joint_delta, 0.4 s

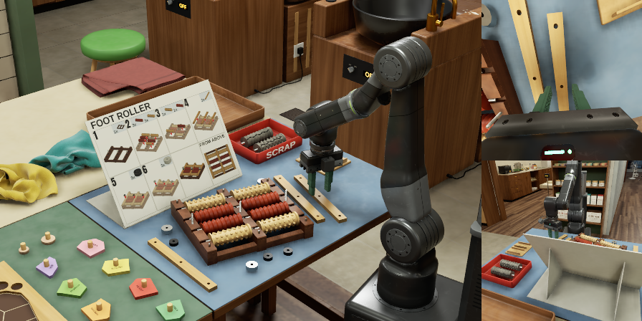R joints 9 17 108 0 55 21, 390 -118 35, 1 0 -100, -50 -87 -1, 40. Torso joints 299. Base. Camera -529 1541 1168, 51 -71 -48, -81 -58 -1

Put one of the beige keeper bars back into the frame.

R499513512499475499500 B500500500
